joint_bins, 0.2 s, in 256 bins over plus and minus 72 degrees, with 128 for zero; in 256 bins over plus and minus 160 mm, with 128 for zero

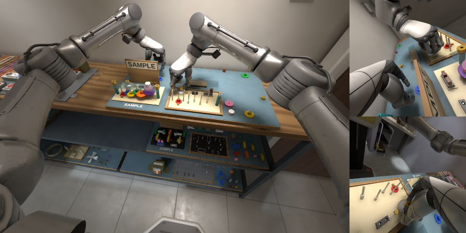R joints 84 21 -56 65 112 -87 -64, 658 72 910, 1 -1 -100, -57 82 -1, 4, tips 17 36 122, 18 66 123, 7 47 76, -11 44 68. L joints 76 47 -51 68 105 -76 -42, 771 206 932, 0 0 -100, -26 97 0, 12, tips 15 -31 134, 16 -71 135, 7 -47 80, -11 -43 71. Torso joints 599. Base. Camera 137 14 1296, 67 11 -74, 16 -99 0

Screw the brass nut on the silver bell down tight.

124 140 122 155 111 156 179 0 128 128 128 128 128 128 128 128 126 128 128 127 128 128 128 128 128 128 128 29 128 128 128 128 128 128 128 128 128 128 128 128 128 128 128 128
